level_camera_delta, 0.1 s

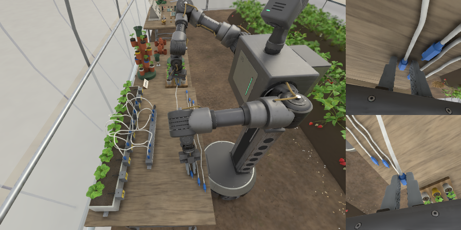R 11 684 899, 5 98 17, -96 0 29, 12. L 66 869 341, 9 82 -57, 99 0 16, 23. Base. Camera 884, -3 75 66, 100 4 0

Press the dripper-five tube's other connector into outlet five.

R500500500500500500488 L500500500500500500477 B500500500
